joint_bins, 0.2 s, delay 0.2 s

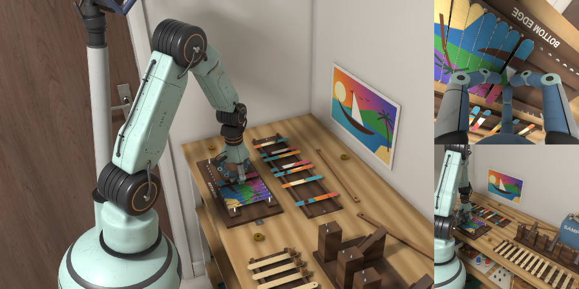R joints -33 20 124 -12 27 -48, 305 214 813, 0 0 -100, -1 100 0, 16, tips 0 -19 133, 12 8 132, -12 8 132. Torso joints 201. Base. Camera -3 -901 1691, 19 82 -54, 95 -28 -10

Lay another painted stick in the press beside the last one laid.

128 130 128 127 126 129 2 128 128 128 128 128 128 128 128 128 128 128 128 128
